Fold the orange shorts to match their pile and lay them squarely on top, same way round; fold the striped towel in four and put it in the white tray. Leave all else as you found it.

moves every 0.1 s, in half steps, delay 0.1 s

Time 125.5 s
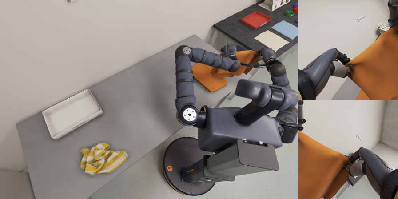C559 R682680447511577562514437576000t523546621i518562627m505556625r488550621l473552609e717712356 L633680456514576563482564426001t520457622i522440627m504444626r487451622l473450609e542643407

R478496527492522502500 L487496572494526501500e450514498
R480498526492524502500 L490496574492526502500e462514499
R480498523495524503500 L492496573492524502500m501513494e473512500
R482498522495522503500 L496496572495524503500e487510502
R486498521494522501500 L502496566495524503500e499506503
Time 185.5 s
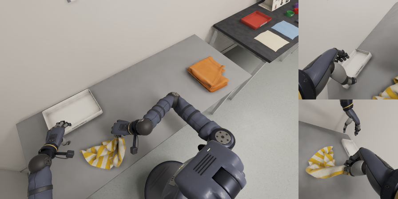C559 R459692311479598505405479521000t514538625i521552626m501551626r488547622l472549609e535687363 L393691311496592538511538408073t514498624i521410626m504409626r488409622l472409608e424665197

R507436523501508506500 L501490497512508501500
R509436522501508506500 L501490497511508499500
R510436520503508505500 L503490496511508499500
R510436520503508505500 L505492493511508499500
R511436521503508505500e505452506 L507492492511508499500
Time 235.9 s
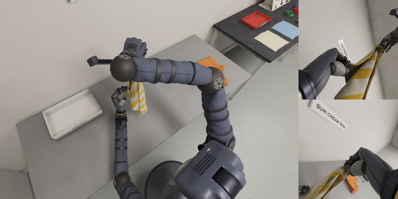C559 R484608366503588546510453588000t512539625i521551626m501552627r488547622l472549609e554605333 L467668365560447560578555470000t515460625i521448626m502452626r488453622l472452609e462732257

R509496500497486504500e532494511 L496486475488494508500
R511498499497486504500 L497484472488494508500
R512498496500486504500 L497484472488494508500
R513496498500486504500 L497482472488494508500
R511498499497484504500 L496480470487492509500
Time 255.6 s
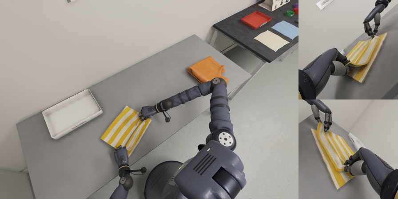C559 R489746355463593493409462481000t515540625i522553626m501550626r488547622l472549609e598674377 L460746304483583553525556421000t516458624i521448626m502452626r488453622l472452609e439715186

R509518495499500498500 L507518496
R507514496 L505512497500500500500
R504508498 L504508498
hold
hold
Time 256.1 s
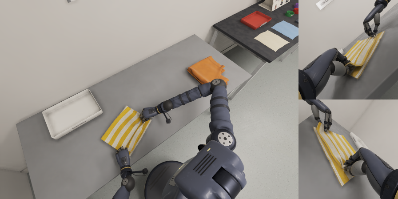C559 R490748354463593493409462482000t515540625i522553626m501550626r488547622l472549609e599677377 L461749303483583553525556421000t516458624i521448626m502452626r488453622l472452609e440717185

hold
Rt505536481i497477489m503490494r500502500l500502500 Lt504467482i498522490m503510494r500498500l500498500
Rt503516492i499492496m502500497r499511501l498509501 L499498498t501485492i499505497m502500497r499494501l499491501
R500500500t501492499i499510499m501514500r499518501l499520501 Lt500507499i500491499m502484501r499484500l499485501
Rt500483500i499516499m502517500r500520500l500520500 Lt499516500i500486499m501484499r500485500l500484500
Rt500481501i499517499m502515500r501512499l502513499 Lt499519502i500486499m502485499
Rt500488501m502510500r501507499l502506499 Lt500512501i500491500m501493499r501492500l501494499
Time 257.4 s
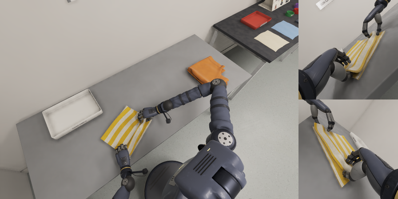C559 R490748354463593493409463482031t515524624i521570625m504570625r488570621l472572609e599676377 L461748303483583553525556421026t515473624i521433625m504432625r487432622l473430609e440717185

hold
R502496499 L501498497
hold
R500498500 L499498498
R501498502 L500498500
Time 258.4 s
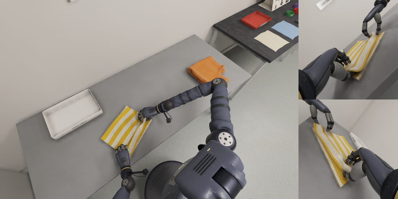C559 R491747354463593493409463482031t515524624i521570625m504570625r488570621l472572609e599675377 L462748302483583553525556421026t515474625i521433625m504432625r487432622l473430609e440717184

R502498499 L493500495499502498500
R504494500 L487500487497502499500
R504490500 L483498484496502500500
R506488499 L483496484495504498500
R507488501 L482498482494504496500
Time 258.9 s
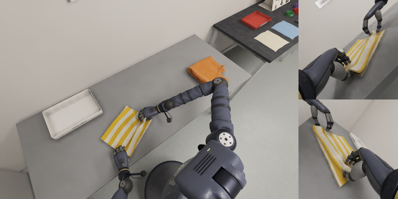C559 R492745354463593493409463482031t515524624i521570625m504570625r488570621l472572609e600673377 L458747299485585551523553419026t515473625i521433625m504432625r487432622l473430609e438711181

R508484503 L479498481492504497500
R508478503501502497500 L478494484490504498500
R507472501500506496500 L479492486489504496500
R509468500502508495500 L476484488487504497500
R509464500501508493500 L473478491487504497500
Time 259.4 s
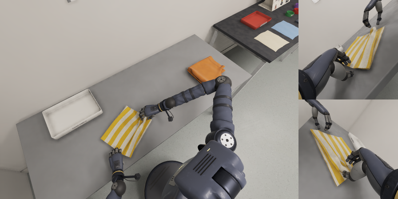C559 R494739355466594495408465485031t515524624i521570625m504570625r488570621l472572609e603669375 L453746295489590543522545413026t515473625i521433625m504432625r487432622l473430609e435701177

R507464501501508493500 L475476495487502497500
R503466501501508493500 L475476495487502497500
R502470504501510493500 L476476497489502496500
R502470504498512492500 L477474498490502498500
R502472504498512492500 L478472500490502498500
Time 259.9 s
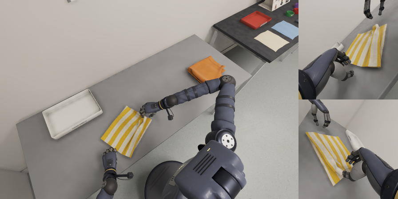C559 R495730355472596497404472493031t515524624i521570625m504570625r488570621l472572609e606665374 L446739293492594534520534408026t515473625i521433625m504432625r487432622l473430609e432693177

R501472502501512493500 L478472500492502497500
R499474503501514493500 L478472500493502499500
R500474504499514494500 L476470501493502499500
R500476504498512492500 L477470503492502497500
R498476505500512491500 L477470503492502497500
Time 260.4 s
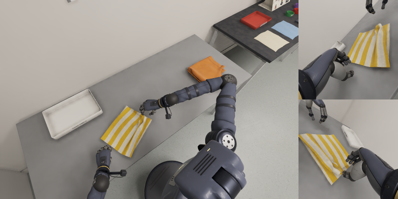C559 R496722357479598500402479507031t515524624i521570625m504570625r488570621l472572609e606662374 L439730293495597526519526405026t515473625i521433625m504432625r487432622l473430609e431687179

R496478504501512493500 L479470504493502499500
R495480503501512493500 L480470505493502499500
R496482504499512494500 L481468507493502499500
R496484506499510494500 L481470507493500499500
R496488504499510494500 L484472508493500499500
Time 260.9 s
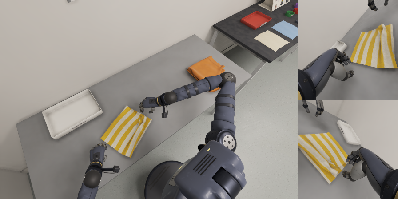C559 R495718358485599502402485516031t515524624i521570625m504570625r488570621l472572609e602659375 L434723294496598520518520404026t515473625i521433625m504432625r487432622l473430609e429684182

R496488504499510494500 L484472508495502498500e491482518
R494490505500508496500 L484474508495502498500e491482513
R493492504500508496500 L487476509496500500500e493494517
R496492504500506496500 L491478509496500500500e493494517
R496494504500506496500 L492482506e496496513
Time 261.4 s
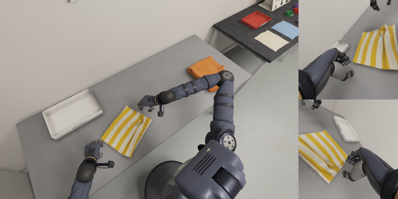C559 R493715359490600502404490525031t515524624i521570625m504570625r488570621l472572609e599656375 L430716297497599514517515403026t515473625i521433625m504432625r487432622l473430609e426681186

L496488504497500499500e496500506
Le498500505
hold
hold
R503502505499496503500t500496500i500504500m500505500r500505500l500504500 L509502500
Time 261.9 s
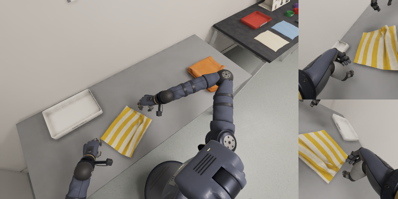C559 R493715360491600502404491526031t515524624i521570625m504570625r488570621l472572609e597655375 L430715297498599514517514402026t515473625i521433625m504432625r487432622l473430609e426681188

R502502513501494506500t500495500i500505500l500505500 L521504501
R503504514500492509500 L528506502
R503504514500490509500 L529508503498500501500
R504506516500488509500 L530508503497500499500
R504506516498488510500 L532508502
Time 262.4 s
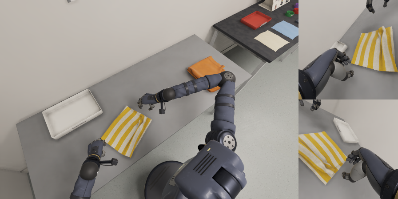C559 R494716363484599501403484517041t515519624i521575625m504575625r488575621l472577609e603659374 L437716298498599513517513402026t515473625i521433625m504432625r487432622l473430609e425682190

R503506514498488510500 L535510503497500499500
R503506514499488512500 L535512503
R504508516499486512500 L535512503
R503512514499486512500 L538512503497502499500
R503512514497486513500 L537514502
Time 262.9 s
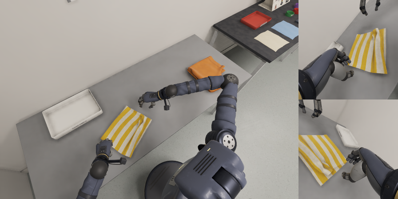C559 R494718367474596497404474505041t515519624i521575625m504575625r488575621l472577609e608663374 L447720298498599511517511402026t515473625i521433625m504432625r487432622l473430609e424684194

R503510514498484514500 L535514503497500499500
R502512513498484514500 L535516503
R501514511500484513500 L535516503498500501500
R501514511500484513500 L533516503497500499500e496502527
R501514511498484514500 L530518503497500499500e497504524
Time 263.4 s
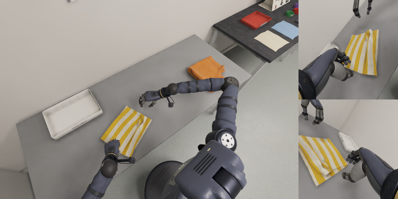C559 R494722370461592491409461491041t515519624i521575625m504575625r488575621l472577609e611670373 L457725299499600508517509402026t515473625i521433625m504432625r487432622l473430609e423686199

R502516508498482514500 L529518503497500499500
R502516508499482516500 L526518503497500499500
R501516506499482516500 L524520503
R500518504499482516500 L521520503498500501500
R499518503499482516500 L519520502496500500500
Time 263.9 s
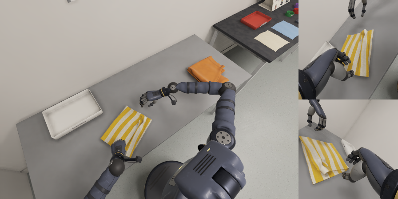C559 R494725372452586483417449478041t515519624i521575625m504575625r488575621l472577609e612681373 L463729300499600507517507402026t515473625i521433625m504432625r487432622l473430609e423690205

R502518504498482514500e494544496 L515520504
R501516502498484514500e493548495 L512520505497502499500
R501518502498484514500e488548495 L509522504
R500518500496484515500e485542496 L506522504498500501500
R500520500495482512500e482542496 L504520503
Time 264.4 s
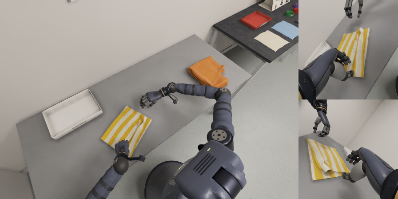C559 R494730372444578473429437467041t515519624i521575625m504575625r488575621l472577609e609693371 L466735301499600504517504401026t515473625i521433625m504432625r487432622l473430609e423693209

R499520498494482510500e478542496 L504520503497500499500
R497520495494484510500e477542494 L504522503
R495520491494484510500e476544492 L504522503
R497522490493484508500e473544491 L501520502
R496520488493486508500e473540491 L501520502498500501500
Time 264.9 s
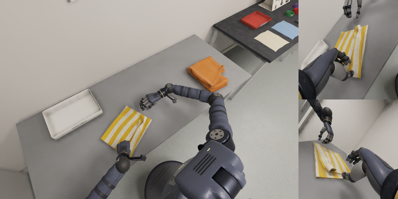C559 R493735370442570459442429460041t515519624i521575625m504575625r488575621l472577609e603705370 L467741301500600503517503401026t515473625i521433625m504432625r487432622l473430609e424696210

R496520488493488508500e473534491 L503520501
R496520488495488507500e473530491 L503520501497500499500
R496518488495488507500e471530492 L501518502
R494518487495488507500e473528491 L501516502
R495516489496488506500e473526491 L500516500
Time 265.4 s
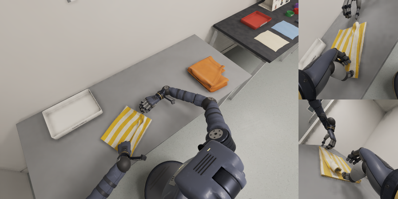C559 R492740367442563449452423459041t515519624i521575625m504575625r488575621l472577609e596714367 L467746302500600501517501401026t515473625i521433625m504432625r487432622l473430609e425698211

R496514488496490506500e476522492 L500516500
R497512490496492504500e480518492 L500512500
R499508494e488512495 L500506500
R499502498500498500500
R500500500
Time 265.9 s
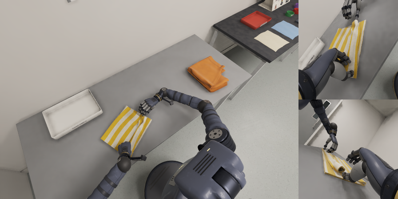C559 R491743365443560444457420458041t515519624i521575625m504575625r488575621l472577609e591718365 L467749302500600501517501401026t515473625i521433625m504432625r487432622l473430609e425700210

hold
hold
L500502500
L500504500
L502506499
L502506499
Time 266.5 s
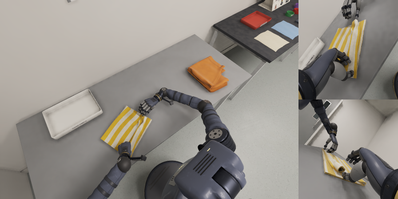C559 R491743365444560444457420457041t515519624i521575625m504575625r488575621l472577609e591718365 L467750302500600501517501401026t515473625i521433625m504432625r487432622l473430609e425700210

L500506500
L500506500
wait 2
L500504500m500501500
Lt500501499
hold
Lt500501500m499500501
hold
Lt500498500i500501500r500506500l500506500
Lt501493499i500504499m500502499
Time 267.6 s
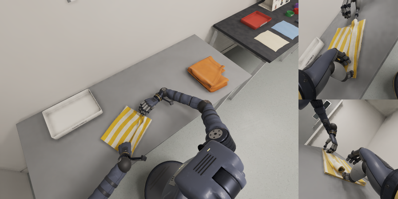C559 R491743365443560444457420457041t515519624i521575625m504575625r488575621l472577609e591718365 L467750302500600501517501401026t515474624i521433625m504433625r487432622l473430609e426700210

Lt501492498i500505499l500505500
Lt501495499i500503499r500502500
Lt500499500i500501500r500502500l500502500
Lt500502501
Lt500503501i500500501
R497498495 Lm500500501
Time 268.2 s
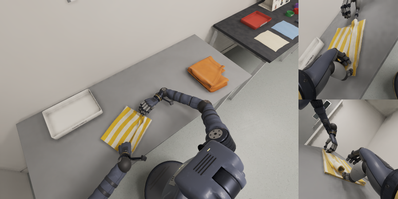C559 R491743365443560444457420457041t515519624i521575625m504575625r488575621l472577609e591718365 L467750302500600501517501401018t515468623i521436625m504435624r487439622l472438609e426700210

R495498491e501510493 Lr500501500l500501500
R495500487e500514491 Lm500501501
R495500485e500512491 Lr500502500l500501500
R492498484e500512491
R491498482e500514491 Ll500501500
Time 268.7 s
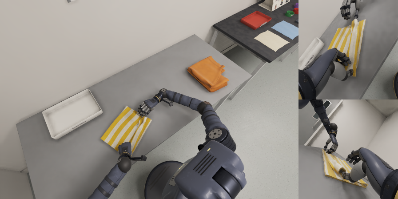C559 R490742361444560444457420457041t515519624i521575625m504575625r488575621l472577609e592720363 L467750302500600501517501401018t515469624i521437625m504436625r487441622l472439609e426700210

R491500482e500514491
R491500482e500514491
R491502482e497512490
R492502484e497512490
R493502486e497512490
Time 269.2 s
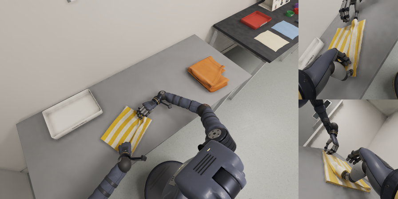C559 R488743356444560444457420457041t515519624i521575625m504575625r488575621l472577609e591724361 L467750302500600501517501401018t515470624i521437625m504436625r487441622l472440609e426700210

R495502491e497512490
R497500495
hold
R498500501
hold
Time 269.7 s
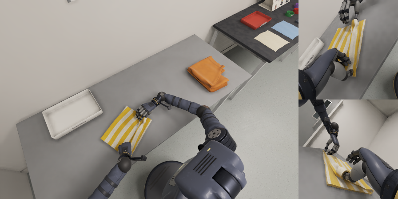C559 R487743355443560444457420457041t515519624i521575625m504575625r488575621l472577609e591726360 L467750302500600501517501401018t515470624i521437625m504436625r487441622l472440609e426700210

hold
R500502500t500505500i500496500m500496500r500496500l500496500
R503502501t500506500m500495500r500495500
R503504501i500495500m500495500r500495500l500496500
Rt500504500i500495500m500495500r500495500l500495500
R501504502t500504500i500496500m500495500r500495500l500495500
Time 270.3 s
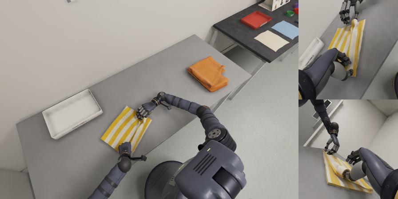C559 R487743355444560444457420457030t515524624i521570625m504570625r488570621l472573609e591726359 L468750302500600501517501401018t515470624i521437625m504436625r487441622l472440609e426700210

Rt500504500i500495500m500495500r500495500l500495500
R501502502t500504500i500495500m500495500r500495500l500495500
R503502501t500504500i500495500m500495500r500495500l500495500
R503504501t500504500i500495500m500495500r500495500l500494500
R501504502t500504500i500495500m500495500r500495500l500494500
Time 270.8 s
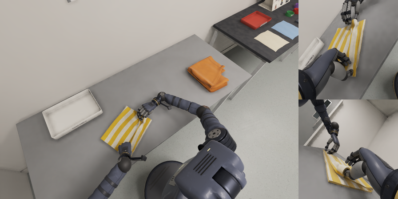C559 R488744356444560444457420457017t515530624i521563625m504562626r488562622l472564609e591726359 L467750302500600501517501401018t515470624i521437625m504436625r487441622l472440609e426700210

R501502502t500504500i500495500m500495500r500495500l500494500
R501502502t500505500i500495500m500495500r500495500l500494500
R501504502t500505500i500495500m500494500r500495500l501494500
Rt500505500i500495500m500494500r500495500l501494500
R500502500t500505500i500494500m500494500r500495500l500494500
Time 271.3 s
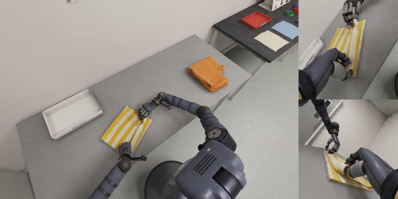C559 R488745356443560444457420457002t515537625i521555626m504553626r488554622l472555610e590726359 L467750302500600501517501401018t515470624i521437625m504436625r487441622l472440609e426700210

Rt500506499i500494499m500494499r500495500l500495500
Rt500508499i500492498r500495500
Rt501510497i499494498m500496498
Rt501518494i499490496m500494496
Rt502526490i498486494m501491495
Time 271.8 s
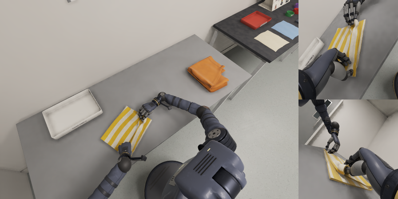C559 R488745356444560444457420457001t515536626i521552626m504551627r488547622l472549610e591726359 L467750302500600501517501401018t515470624i521437625m504436625r487441622l472440609e426700210

Rt503527490
Ri498487495
hold
hold
R497492499
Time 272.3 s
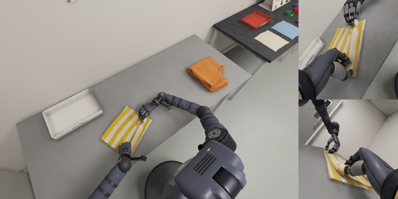C559 R488745356444560444457420457000t514537626i520553626m504550626r488547622l472549610e591726359 L467750302500600501517501401018t515470624i521437625m504436625r487441622l472440609e426700210

R495486498502502499500
R490482498
R490480498501502497500
R487478497503504496500
R487478496504504498500
